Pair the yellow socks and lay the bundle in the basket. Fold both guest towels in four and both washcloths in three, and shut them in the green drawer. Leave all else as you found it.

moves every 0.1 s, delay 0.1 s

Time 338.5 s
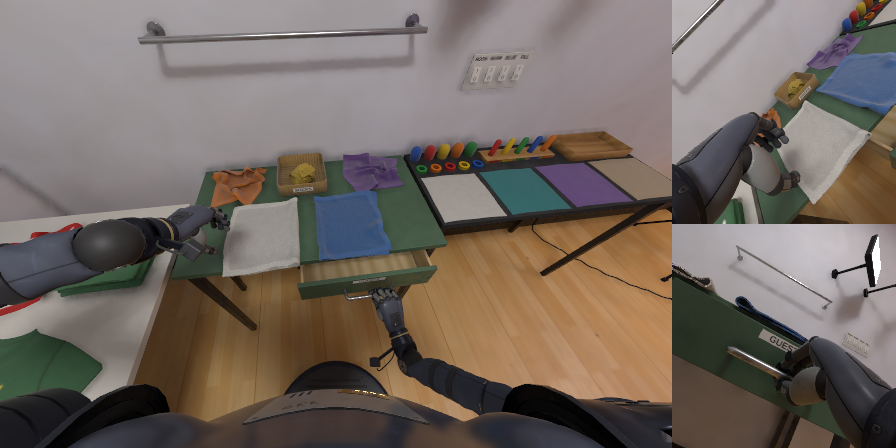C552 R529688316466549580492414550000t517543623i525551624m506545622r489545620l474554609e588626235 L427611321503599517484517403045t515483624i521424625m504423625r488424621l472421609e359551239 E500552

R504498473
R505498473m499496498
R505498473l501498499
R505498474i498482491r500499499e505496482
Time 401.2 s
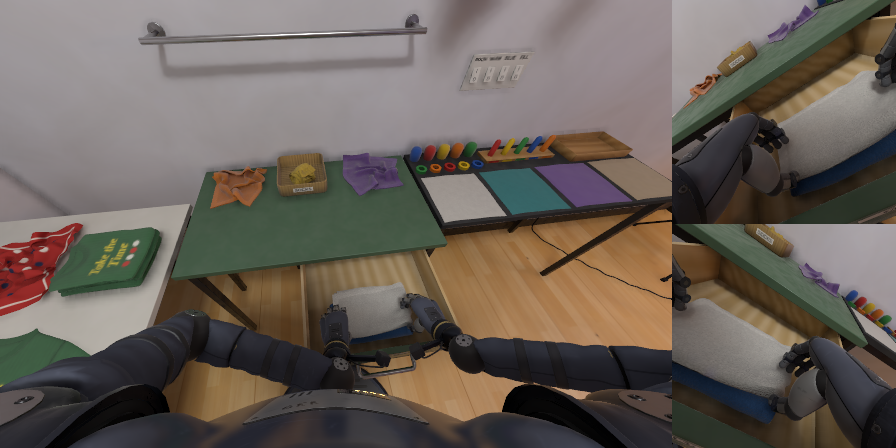C552 R552679296484598513485485598042t515518624i521575625m504575626r487576621l472577609e626587248 L503679288512598518515516402043t515482624i521424625m504424625r488424621l472423610e423621270 E500552

hold
hold
R499491500499500500500t500496500i500504500m500504500r500504500l500505500 L500491501499500500500t500504500i500496500m500496500r500495500l500495500
R499483501498500500500t500487500i500513500m500513500r500513500l500513499 L500483502498500500500t500512500i500488500m500488500r500487500l500487499e498495508
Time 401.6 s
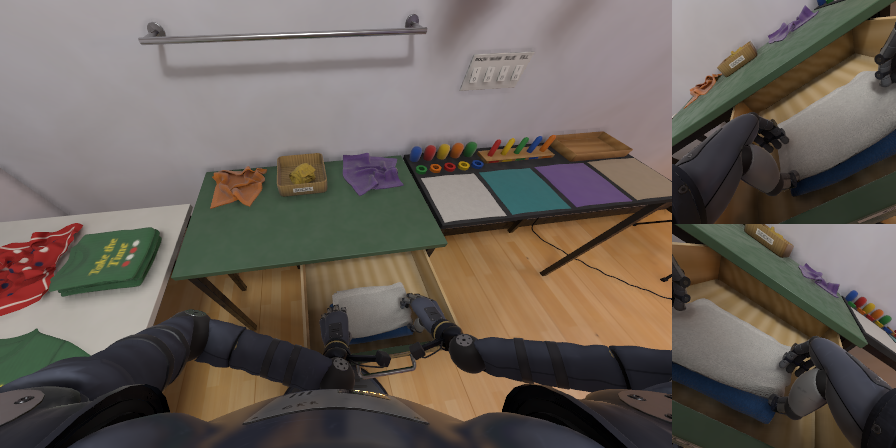C552 R552678296484598513485485598042t515518624i521575625m504576626r487576621l472578609e626587248 L503678288511598518515516402043t515482624i521424625m504424625r488424621l472422610e423621270 E500552

R498483504497500499500t500487500i500513500m500513500r500513500l500512499 L500483504497500500500t500513500i500487500m500487500r500487500l500488499
R497487508495500499500r500509500 L500488508495500499500
R495491514494500499500 L501491515494500499500
R494493518494500499500l500501500 L501493519494500499500
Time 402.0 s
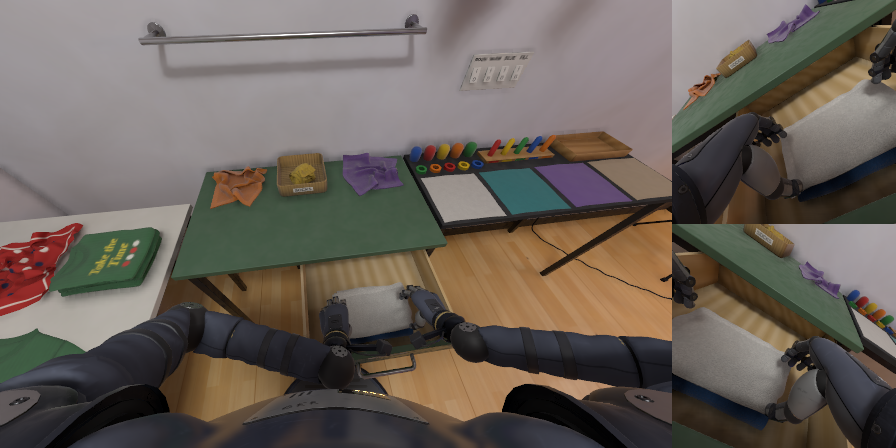C552 R551672299485599507485491598068t515505624i521589625m504589626r487589621l472591608e628583250 L503672291512599512515510402069t515495624i521411625m504411625r488411621l472409609e422619273 E500552

R495496512 L500496513l500499500
R498499504499500500500
hold
hold
